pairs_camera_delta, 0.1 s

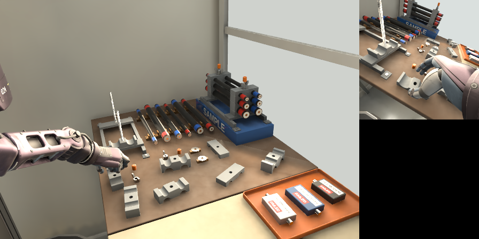R -204 145 816, -9 67 74, 92 -23 32, 46, tips 12 10 104, 20 68 105, 5 69 105, -9 33 56, -18 32 50. Base. Camera 529, -7 -89 -44

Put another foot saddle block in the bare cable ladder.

position x=+1 y=+0 z=+0 thumb thumb_x=+0 thumb_y=+0 thumb_z=+0 index index_x=+0 index_y=+0 index_z=+0 middle middle_x=+0 middle_y=+0 middle_z=+0 ring ring_x=+0 ring_y=+0 ring_z=+0 little little_x=+0 little_y=+0 little_z=+0 | base forward=+0 left=+0 turn_left=+0.0
